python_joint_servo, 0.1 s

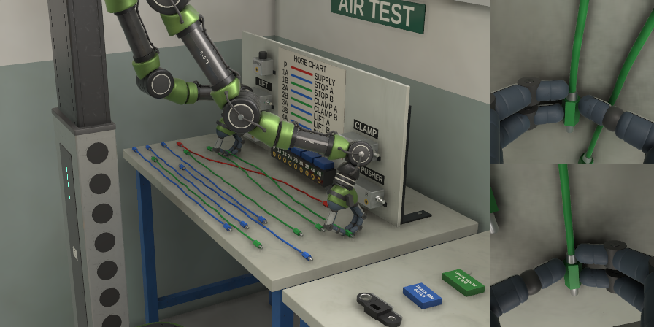R joints 31 23 52 -19 -102 -28, 476 -497 852, 14 -8 -99, 99 0 14, 9, tips 0 -14 128, 12 11 131, -12 13 131. L joints 3 12 69 0 -113 8, 487 257 852, 12 11 -99, -98 -16 -14, 9, tips 0 14 128, 12 -11 131, -12 -13 131. Torso joints 791. Base. Camera -659 -2024 1776, 44 83 -35, 88 -47 -1
right.servo_j([0.536, 0.408, 0.914, -0.334, -1.778, -0.491])
right.gripper.move(0.009)
right.move_thumb(0.000, -0.014, 0.128)
right.move_index(0.012, 0.011, 0.131)
right.move_middle(-0.012, 0.013, 0.131)
left.servo_j([0.055, 0.213, 1.196, -0.004, -1.973, 0.147])
left.gripper.move(0.009)
left.move_thumb(0.000, 0.014, 0.128)
left.move_index(0.012, -0.011, 0.131)
left.move_middle(-0.012, -0.013, 0.131)
torso.move(0.791)
base.move(0.000, 0.000, 0.000)

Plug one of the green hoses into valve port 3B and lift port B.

right.servo_j([0.537, 0.398, 0.936, -0.335, -1.788, -0.495])
right.gripper.move(0.007)
right.move_thumb(0.000, -0.012, 0.127)
right.move_index(0.012, 0.009, 0.129)
right.move_middle(-0.012, 0.010, 0.129)
left.servo_j([0.055, 0.206, 1.215, -0.005, -1.981, 0.148])
left.gripper.move(0.004)
left.move_thumb(0.000, 0.011, 0.127)
left.move_index(0.012, -0.010, 0.129)
left.move_middle(-0.012, -0.010, 0.129)
